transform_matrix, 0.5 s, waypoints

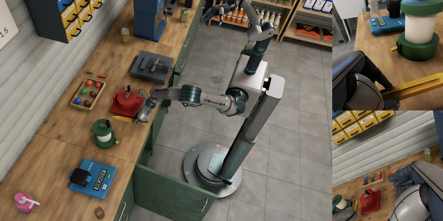R 350 -168 896, 11 88 -46, 97 -20 -15, 93, tips 15 -10 122, 21 103 119, 4 105 123, -13 105 119, -28 102 98. L 580 357 453, 51 11 -85, 22 -98 0, 1, tips 15 -31 122, 16 -62 122, 7 -32 72, -8 -28 66, -16 -30 58. Camera 135 1165 1804, 18 -57 -80, -92 -38 7
right matrix: 0.229 0.967 0.110 0.350 0.432 -0.202 0.879 -0.168 0.872 -0.154 -0.465 0.896; gripper: 0.093; thumb: 0.015 -0.010 0.122; index: 0.021 0.103 0.119; middle: 0.004 0.105 0.123; ring: -0.013 0.105 0.119; little: -0.028 0.102 0.098
left matrix: 0.833 0.218 0.508 0.580 0.188 -0.976 0.110 0.357 0.520 0.003 -0.854 0.453; gripper: 0.001; thumb: 0.015 -0.031 0.122; index: 0.016 -0.062 0.122; middle: 0.007 -0.032 0.072; ring: -0.008 -0.028 0.066; little: -0.016 -0.030 0.058

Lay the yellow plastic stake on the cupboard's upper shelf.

left matrix: 0.720 0.543 0.432 0.460 0.463 -0.839 0.285 0.329 0.517 -0.006 -0.856 0.458; gripper: 0.000; thumb: 0.020 -0.060 0.109; index: 0.021 -0.033 0.110; middle: 0.007 -0.032 0.070; ring: -0.008 -0.028 0.064; little: -0.016 -0.031 0.057
